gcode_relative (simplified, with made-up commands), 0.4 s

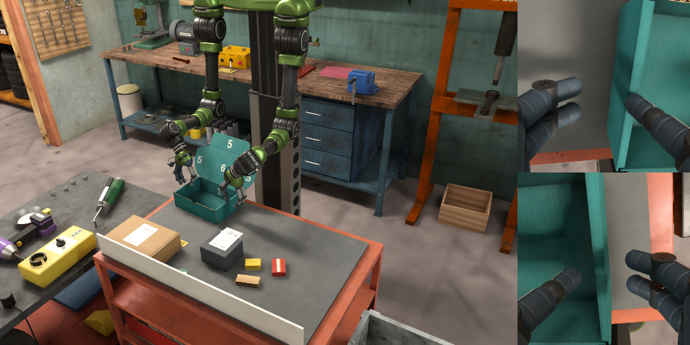R 485 -87 918, 9 6 -99, -2 -100 -6, 36, tips 0 -27 146, 12 26 146, -12 26 147. L 497 183 918, 7 -11 -99, -4 -99 11, 36, tips 0 27 146, 12 -26 147, -12 -26 147. Base. Camera 1650 1180 1968, -69 -51 -52, -57 82 -4

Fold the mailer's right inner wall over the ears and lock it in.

T1 G91 G1 X0.8 Y-21.4 Z-0.5 A0.4 B2.1 C-0.5 S36.0
T2 G91 G1 X3.2 Y-1.0 Z25.1 A-1.8 B-0.6 C-0.2 S40.2
T2 M100 (thumb) 0.0 1.9 0.0
